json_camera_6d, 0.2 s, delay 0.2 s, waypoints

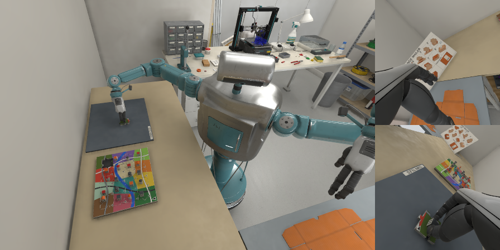R -379 -34 1109, -5 73 68, 31 66 -69, 3, tips 15 33 124, 16 60 126, 6 43 73. L 431 151 536, -5 73 68, 58 -53 62, 96, tips 15 12 123, 21 -106 124, 4 -106 125. Base. Camera 1578, 5 -73 -68
{"right": {"position": [-0.379, -0.034, 1.109], "rotation": [0.949, -0.173, 0.262, 0.309, 0.658, -0.687], "gripper": 0.003, "thumb": [0.015, 0.033, 0.124], "index": [0.016, 0.060, 0.126], "middle": [0.006, 0.043, 0.073]}, "left": {"position": [0.431, 0.151, 0.536], "rotation": [-0.809, -0.428, 0.402, 0.585, -0.527, 0.617], "gripper": 0.096, "thumb": [0.015, 0.012, 0.123], "index": [0.021, -0.106, 0.124], "middle": [0.004, -0.106, 0.125]}, "base": [0.000, 0.000, 0.000]}

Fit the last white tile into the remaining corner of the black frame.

{"right": {"position": [-0.377, -0.063, 1.074], "rotation": [0.949, -0.173, 0.262, 0.309, 0.658, -0.687], "gripper": 0.000, "thumb": [0.015, 0.041, 0.122], "index": [0.017, 0.053, 0.124], "middle": [0.006, 0.043, 0.069]}, "left": {"position": [0.431, 0.151, 0.536], "rotation": [-0.810, -0.428, 0.402, 0.585, -0.527, 0.617], "gripper": 0.096, "thumb": [0.015, 0.012, 0.123], "index": [0.021, -0.106, 0.124], "middle": [0.004, -0.106, 0.125]}, "base": [0.000, 0.000, 0.000]}
